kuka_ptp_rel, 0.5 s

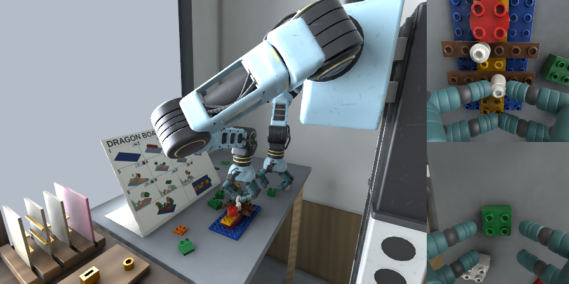R joints 73 40 -130 127 -137 62 -80, 236 -140 19, 0 0 -100, 100 8 0, 40, tips 19 -28 113, 19 28 113, -19 28 113, -19 -28 113. L joints 56 28 -102 113 -129 79 94, 289 44 39, 0 0 -100, 100 2 0, 10, tips 19 13 108, 19 -13 109, -19 -6 106, -19 7 106. Torso joints 757. Base. Camera 11 646 421, 52 -81 -26, -84 -54 0

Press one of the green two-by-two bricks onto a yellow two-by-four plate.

R: PTP_REL {A1 -2.17, A2 -1.20, A3 -0.36, A4 -3.18, A5 -1.40, A6 -1.65, A7 0.04}
R: GRIP(40.8)
L: PTP_REL {A1 -0.27, A2 -0.38, A3 -0.63, A4 -1.28, A5 -0.33, A6 -1.04, A7 -0.26}
L: GRIP(0.0)
